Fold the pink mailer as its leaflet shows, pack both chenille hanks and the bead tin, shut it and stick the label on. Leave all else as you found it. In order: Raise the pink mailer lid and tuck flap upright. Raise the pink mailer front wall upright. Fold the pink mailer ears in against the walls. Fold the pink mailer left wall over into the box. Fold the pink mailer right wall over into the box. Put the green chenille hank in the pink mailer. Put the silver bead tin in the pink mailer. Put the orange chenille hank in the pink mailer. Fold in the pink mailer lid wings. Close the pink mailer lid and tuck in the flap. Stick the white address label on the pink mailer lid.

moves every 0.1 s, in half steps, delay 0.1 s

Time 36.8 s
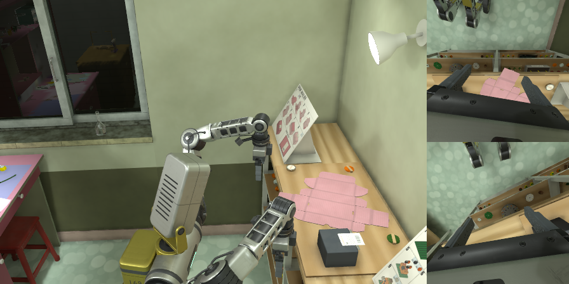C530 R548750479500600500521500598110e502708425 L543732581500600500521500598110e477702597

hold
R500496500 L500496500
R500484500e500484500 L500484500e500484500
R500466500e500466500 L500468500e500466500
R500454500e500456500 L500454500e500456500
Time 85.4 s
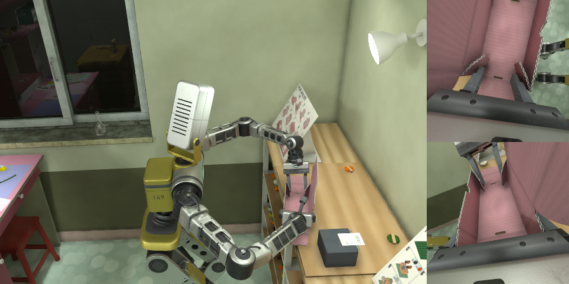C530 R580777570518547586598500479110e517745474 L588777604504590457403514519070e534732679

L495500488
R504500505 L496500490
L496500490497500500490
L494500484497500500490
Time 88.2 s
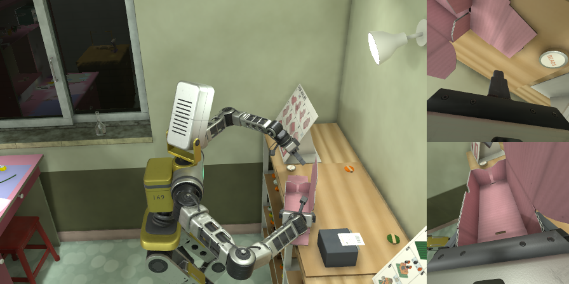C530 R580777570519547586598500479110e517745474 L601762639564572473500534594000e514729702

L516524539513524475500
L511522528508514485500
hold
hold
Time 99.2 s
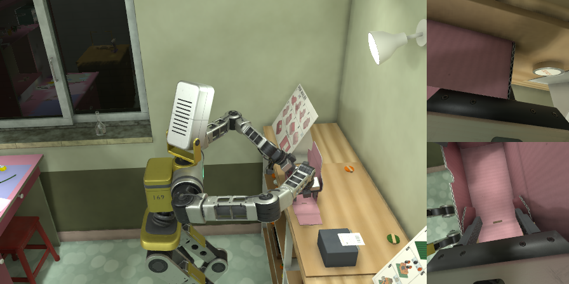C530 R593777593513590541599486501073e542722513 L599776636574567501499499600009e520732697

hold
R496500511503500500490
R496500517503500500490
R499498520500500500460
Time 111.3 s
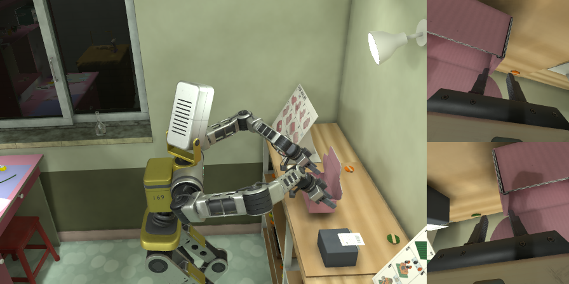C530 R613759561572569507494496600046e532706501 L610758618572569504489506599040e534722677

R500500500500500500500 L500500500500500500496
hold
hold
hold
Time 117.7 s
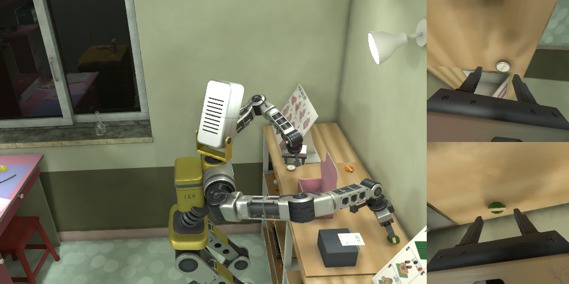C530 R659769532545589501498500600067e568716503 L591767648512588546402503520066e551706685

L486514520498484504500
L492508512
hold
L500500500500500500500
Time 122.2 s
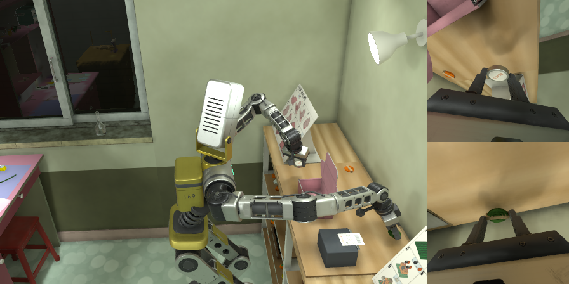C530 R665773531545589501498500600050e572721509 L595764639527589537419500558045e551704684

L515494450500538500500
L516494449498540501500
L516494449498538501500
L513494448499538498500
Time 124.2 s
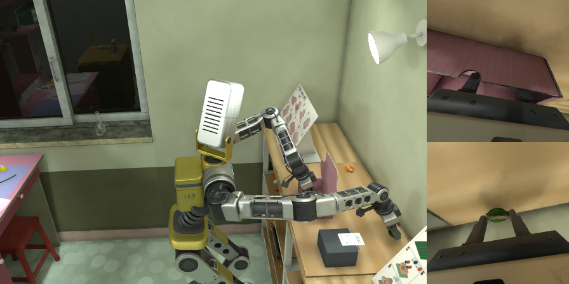C530 R665773531545589501498500600050e572721509 L605780597546589501498500600061e564714665

R486460505 L497476500
R468424509 L491452502
R442416516 L485424510
R426428522 L485404519
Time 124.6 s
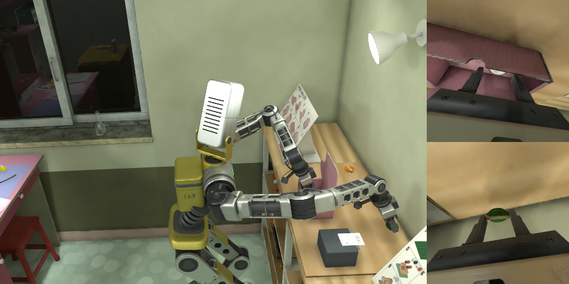C530 R661763533545589501498500600050e570716506 L604773598546589501498500600061e563711666

R418436524 L489394518
R413440523e453452459 L492392512e471450509
R407454518e449460457 L497392505500498500500e473450500
R399468512e447472451 L500392503500496500500
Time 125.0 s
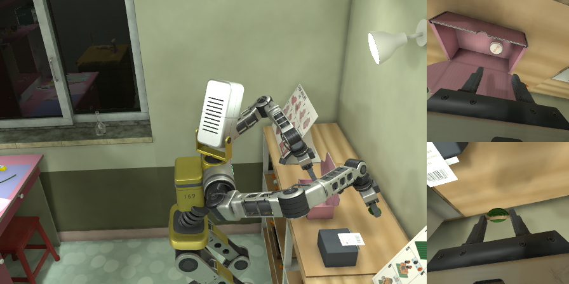C530 R643749538546589501498500600050e560705497 L602750601546589501498500600061e557702670

R393486506e445486447 L500392500500494500500
R392496501e445494447 L504392502500494500500
R391502500e448500450 L516398515500492500500
R396506506e454502460 L533412532500492500503
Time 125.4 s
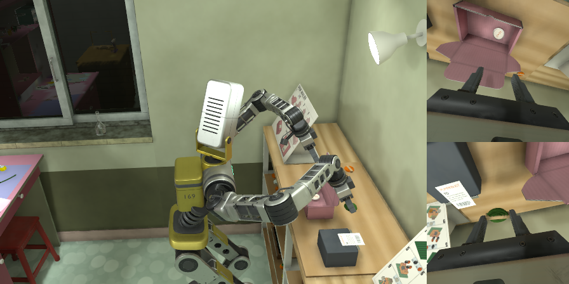C530 R620746539546589501498500600050e549701486 L602726602545589502494500600061e552692667

R421518537e484494490 L555446550500492500500
R451528572e518482527 L572478567500492500500
R478536596e544474557 L584496578500492500500
R492540603e553476573 L584500578502492499500
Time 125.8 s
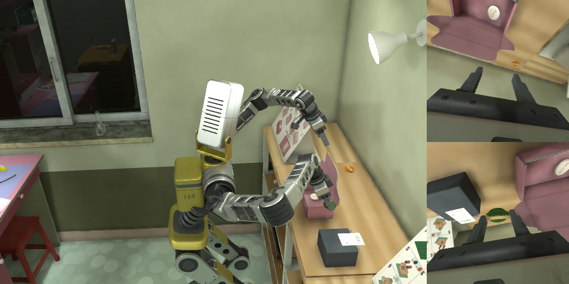C530 R605750549545589500499500600050e545699483 L615716613545589505488501599064e551690666

R499540602e556482582 L581500575502492499500
R502540599502498499500e553490584 L580500573502494499500
R504550592e550500584 L580502573502494499500
R505562578 L579502572500492497503
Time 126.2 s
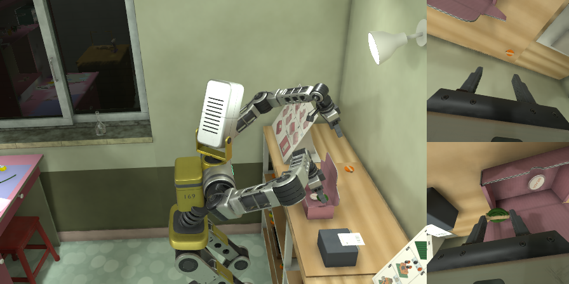C530 R605759571545589501498500600050e557695501 L632716630544589508483500599064e554694666

R505568549 L570504561499492498500
R503570519 L559506552500494500500
R500568503 L552510545502496499500
R498550501 L544542538502494499500
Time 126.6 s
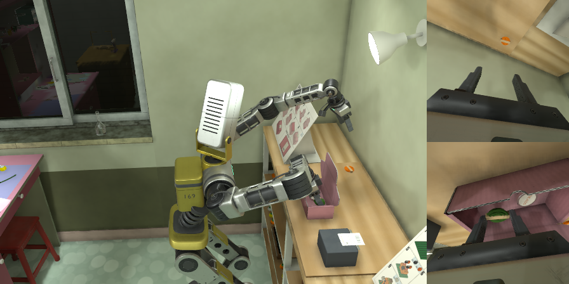C530 R605774580545589501498500600050e565699513 L646717643544590509478500598067e559698657

R500530500500500500512 L535576533502492499500
R500514500 L520598523502492499500
R500502500 L507606508499492498500
R497480500 L500608500499492498500
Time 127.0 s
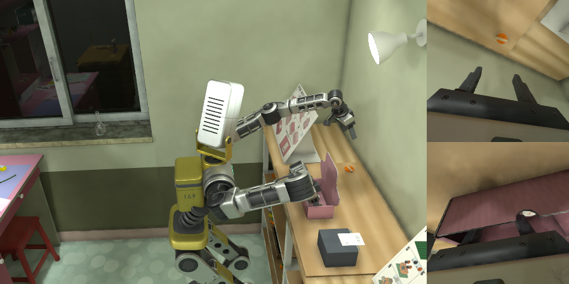C530 R605779580545589501498500600062e567703514 L652734649544589512473500596067e562706659

R493456498500500500496 L500608500500494500500
R488436495503504503500e477468483 L500608500500494500500
R485430489507508508500e473468476 L499606498500494500500
R487442488512512514497 L497590500
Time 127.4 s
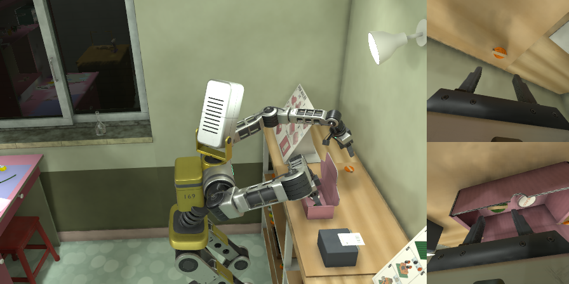C530 R603769579544590502500498600058e564699512 L653758649543589515468500595067e563715669

R488462486517518520496 L500566500
R488474486521522521500 L500534500
R488476486523522523500 L500510500
R488476484521522524500
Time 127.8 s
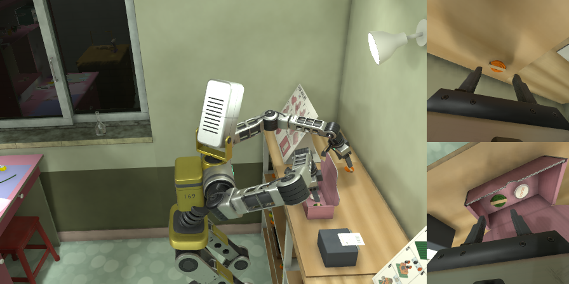C530 R601761576532594509514486598054e561698505 L652769649543589515467500595067e564721672

R490476485520522523497
R488478486521522521500
R487476485521522521500
R488476484521522524500
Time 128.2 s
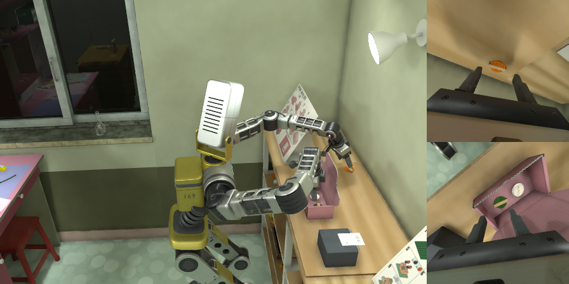C530 R598756573518596520534475591051e558700497 L652769649543589515467500595067e564721672

R488476484521522524500
R490478485521522521500
R490476485521522521496
R493476483521522521500
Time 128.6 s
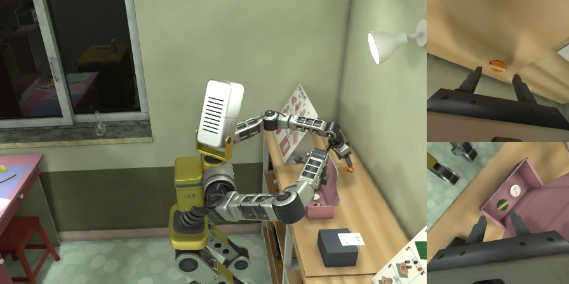C530 R596751570507594533552468579050e555704490 L652769649543589515467500595067e564721672

R497476481521522524500
R501478480521522524500e485514476
R507482481521522521500e484512479
R513484481521522521500
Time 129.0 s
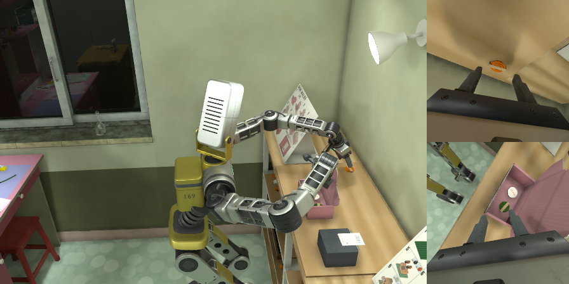C530 R595745565498588548570467563047e552707485 L652769649543589515467500595067e564721672

R518488481521522521497
R522492483520522523500
R524494485521522521500
R525496486523522523500
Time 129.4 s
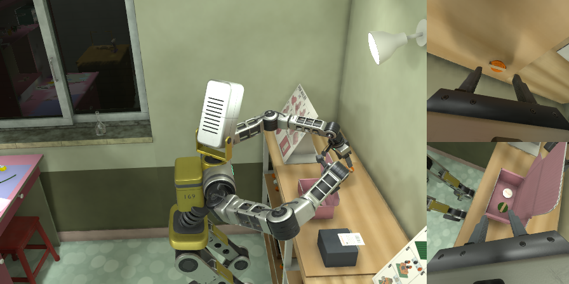C530 R599743562493578562584472545044e550711481 L652769649543589515467500595067e564721672

R526498488521522521500
R517498493512514514500
R506500498
hold
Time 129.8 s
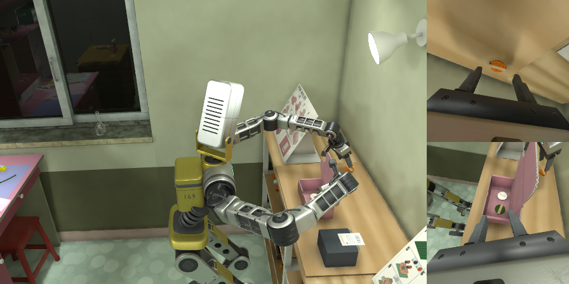C530 R604742559492569572592478531044e550715479 L652769649543589515467500595067e564721672

R500500500500500500500
R500500500501502502500
R510500496509508508500
R522500492517516517500
R528498486521522521500
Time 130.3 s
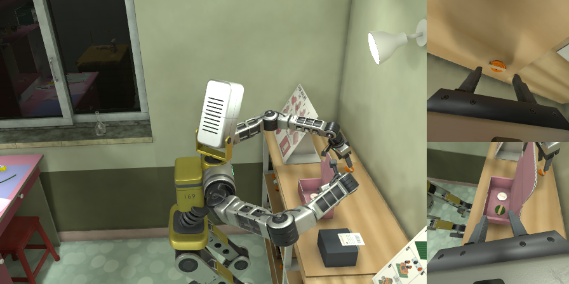C530 R604742559492567574594480528044e550716479 L652769649543589515467500595067e564721672

R528498486520522523500
R528498486520522523500
R531498486521522521500
R532500485516516515500
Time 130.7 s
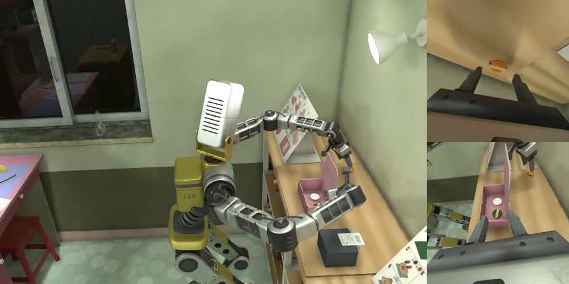C530 R610742556495554584599493511044e549720477 L652769649543589515467500595067e564721672

R531502484509508508500
R521500490503504503500
hold
hold
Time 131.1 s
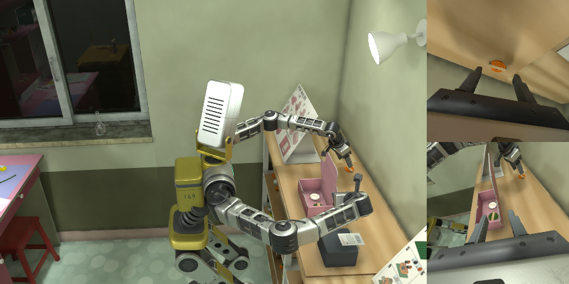C530 R616742553498547588600500502044e551723478 L652769649543589515467500595067e564721672

hold
L517526507
L532548515
L532552515
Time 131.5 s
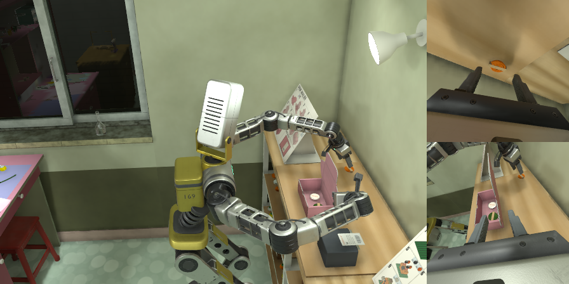C530 R616742553498547588600500502044e551723478 L654771649543589515467500595067e564722671

L522538507
R499500498 L513524502
L507512502
hold
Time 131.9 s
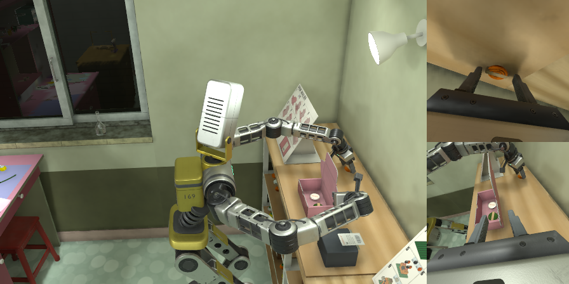C530 R616742553498547588600500502044e551723478 L659780651543589515467500595067e567728666

L500500500
L500500500500500500496
hold
L500500500500500500496
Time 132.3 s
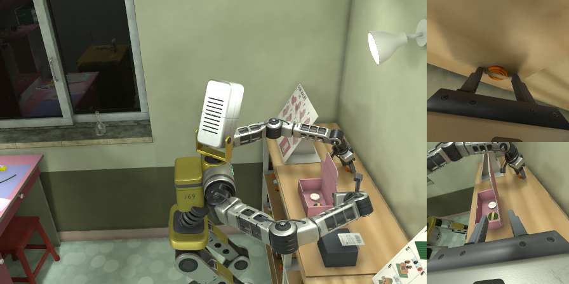C530 R616742553498547588600500502044e551723478 L659780651543589515467500595063e567728665

hold
L500500500500500500496
hold
L498500501500500500496
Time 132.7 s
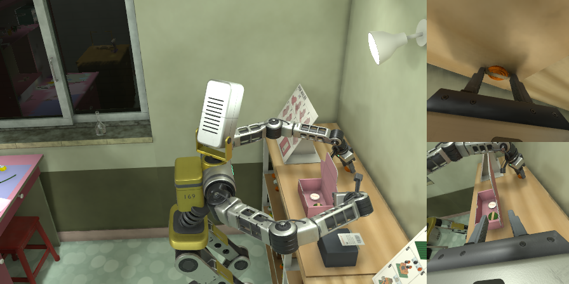C530 R616742553498547588600500502044e551723478 L659780651543589515468500595055e567728665

hold
L500500500500500500496
hold
L500496500500500500496
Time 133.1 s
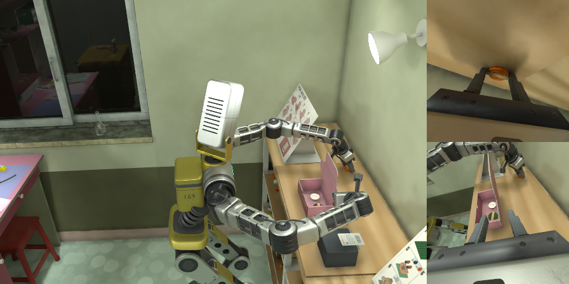C530 R616742553498547588600500502044e551723478 L659780651543589515468500595050e567728666

L500472500
L500452500
L500462497
L500488500
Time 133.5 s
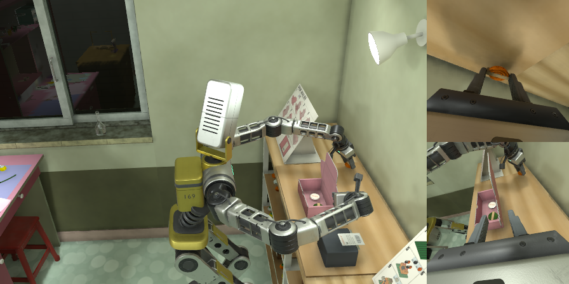C530 R616742553498547588600500502044e551723478 L659774651543589515467500595049e567726665

hold
hold
R501514526500500500496e505496506 L487480498
R501528552e515498514 L472460495
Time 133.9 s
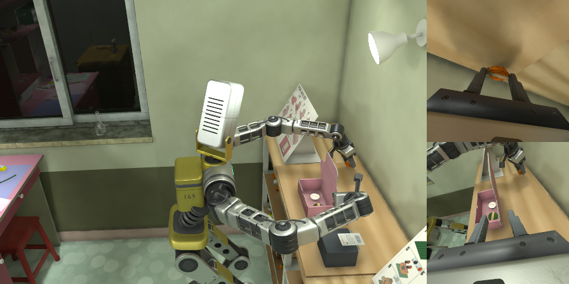C530 R617742554499547588600500502044e551723478 L659773651543589515467500595049e567725665

R499532565500500500496e521502518 L455452494
R499532559 L441458490
R498530555500500500496 L430466487
R500526548 L420474485
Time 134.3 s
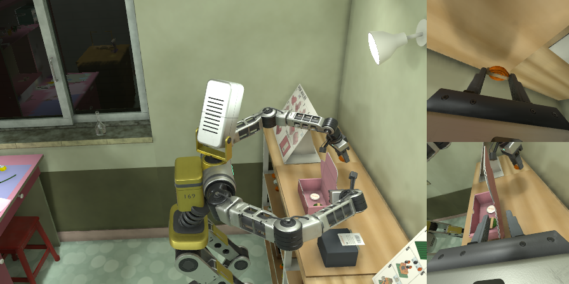C530 R616749567498547588600500502032e554723481 L648763649544589515468500595049e562718674

R499516530500500500496 L417478485498502501500
L416480483498506501500e461476547
R500500500500500500496 L416480483500510503500e460476543
L416482480500512503500
